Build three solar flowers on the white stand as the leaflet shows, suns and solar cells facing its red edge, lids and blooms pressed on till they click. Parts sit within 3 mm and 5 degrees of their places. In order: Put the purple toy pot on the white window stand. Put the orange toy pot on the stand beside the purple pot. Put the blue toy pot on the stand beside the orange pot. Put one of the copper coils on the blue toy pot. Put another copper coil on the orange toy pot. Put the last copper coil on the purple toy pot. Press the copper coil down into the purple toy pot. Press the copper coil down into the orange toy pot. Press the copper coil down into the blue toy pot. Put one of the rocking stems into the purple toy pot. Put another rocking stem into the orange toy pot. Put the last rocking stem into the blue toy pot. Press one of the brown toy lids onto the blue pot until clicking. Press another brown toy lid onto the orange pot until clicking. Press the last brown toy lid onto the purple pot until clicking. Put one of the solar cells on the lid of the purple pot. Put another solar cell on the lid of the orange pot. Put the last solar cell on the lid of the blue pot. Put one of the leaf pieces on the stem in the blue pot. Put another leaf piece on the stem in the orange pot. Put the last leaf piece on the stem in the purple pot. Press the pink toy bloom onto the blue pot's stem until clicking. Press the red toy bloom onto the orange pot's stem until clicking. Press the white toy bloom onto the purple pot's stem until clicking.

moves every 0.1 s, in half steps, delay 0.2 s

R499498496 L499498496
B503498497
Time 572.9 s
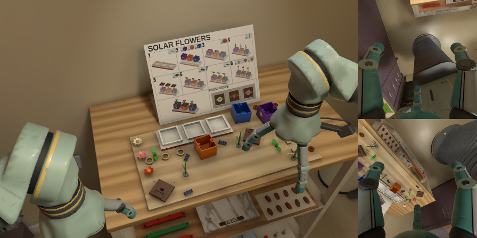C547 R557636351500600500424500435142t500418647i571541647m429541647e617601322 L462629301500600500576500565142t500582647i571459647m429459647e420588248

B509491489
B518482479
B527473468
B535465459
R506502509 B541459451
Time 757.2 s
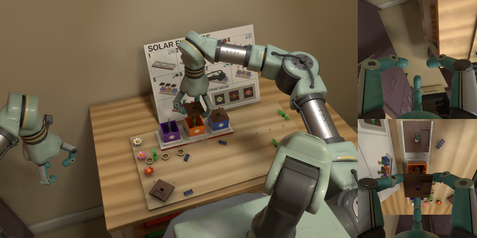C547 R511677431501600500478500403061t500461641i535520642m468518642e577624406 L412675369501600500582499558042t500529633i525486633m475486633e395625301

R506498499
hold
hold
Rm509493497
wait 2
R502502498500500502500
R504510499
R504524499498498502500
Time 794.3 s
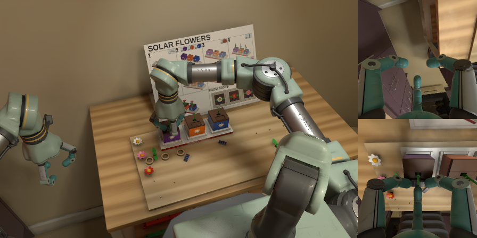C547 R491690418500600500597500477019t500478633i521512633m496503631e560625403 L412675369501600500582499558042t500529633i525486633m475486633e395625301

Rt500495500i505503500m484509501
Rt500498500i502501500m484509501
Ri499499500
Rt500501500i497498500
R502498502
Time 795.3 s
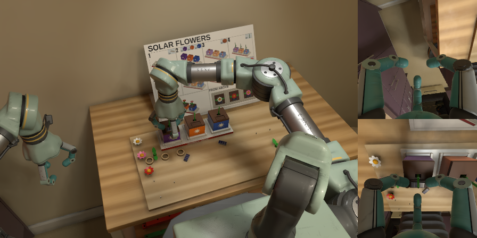C547 R490690419500600500597500477037t500473633i523513633m478513632e559626403 L412675369501600500582499558042t500529633i525486633m475486633e395625301

R500498510
R500498510
R500498510
R499498508
hold
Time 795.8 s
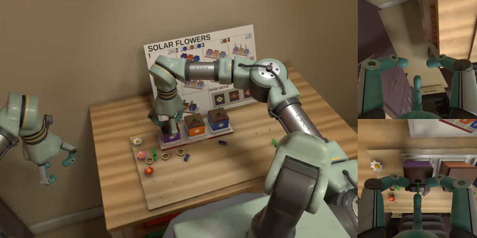C547 R489690422500600500597500477037t500473633i523513633m478513632e557626403 L412675369501600500582499558042t500529633i525486633m475486633e395625301

R504496497t500498500i502501500m498501500
R507496491
R508496485
R509496480
R508494478
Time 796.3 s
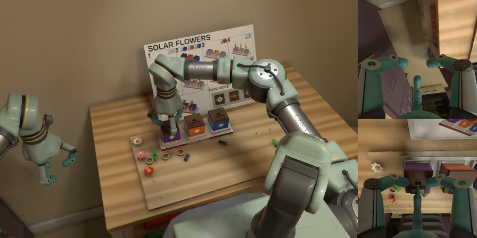C547 R489690423500600500597500477040t500472633i524514633m476514632e557626402 L412675369501600500582499558042t500529633i525486633m475486633e395625301

R510494476
R508490478
R508482485
R505480493
R503484495
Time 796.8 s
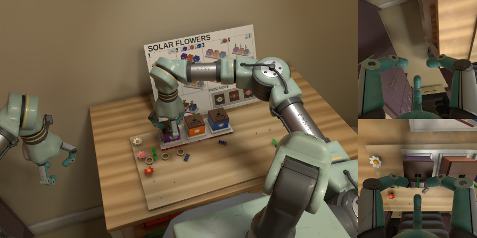C547 R490689419500600500597500477041t500471633i525514633m476514632e560625403 L412675369501600500582499558042t500529633i525486633m475486633e395625301

hold
hold
hold
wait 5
R506484497500504500500
R510470496500514498500t500497500i503502500m496502500
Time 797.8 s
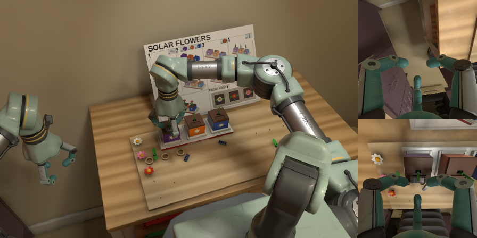C547 R491687418500600500597500477041t500471633i525514633m476514632e560623403 L412675369501600500582499558042t500529633i525486633m475486633e395625301

R517452491501534496500t500494505i510506510m489506510
R526444483503556493500t500489510m489506511e505474495
R534452476503578491500t500492509
R542468473504594489500
R546488470506602487500t500497502i501500501
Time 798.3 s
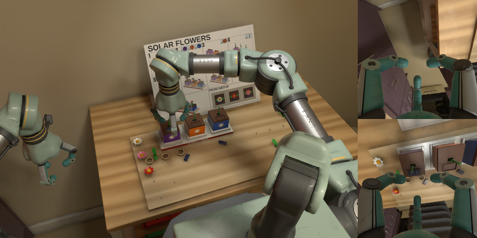C547 R493679416502600500590498456062t500463640i534520641m465520642e561619402 L412675369501600500582499558042t500529633i525486633m475486633e395625301

R546502470508606487500t500499500
R546516470510606486500t500500499
R546526470512608486500t500499500
R548536470516606485500t500499500
R546544470516604487500
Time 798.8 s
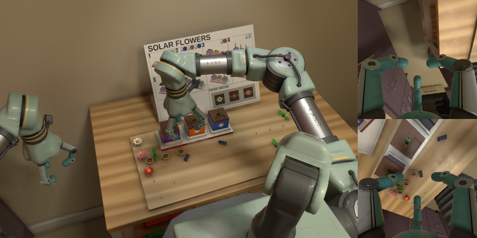C547 R504679410513599500526497403066t500460643i536520643m464521643e567619403 L412675369501600500582499558042t500529633i525486633m475486633e395625301

R544558472518598489500
R538566475516588489500
R529564481513566492500
R520550486509542494500
R511530492506522497500
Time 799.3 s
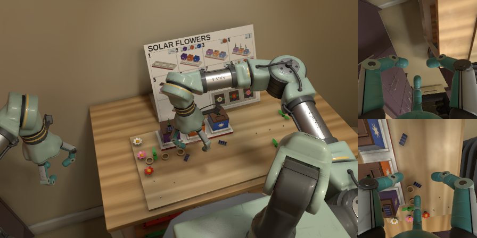C547 R512690404521598500462508408067t500459643i536520643m464521643e570626406 L412675369501600500582499558042t500529633i525486633m475486633e395625301

hold
hold
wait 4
Rt500505496i492496490m508496490
Rt500510491i490495490m510494490
Rt500510494i498499499m502499499
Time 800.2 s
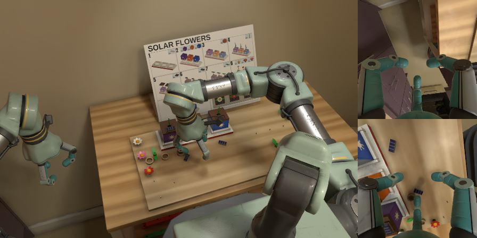C547 R513696403523597500450512414066t500459643i535520643m464520643e570631407 L412675369501600500582499558042t500529633i525486633m475486633e395625301

Rt500504498i496498501m503498501
Rt500497500i498499497m502499497
Rt500497498i498499495m502499495
Rt500501496i500500496m500500496
Ri499499498m501499498
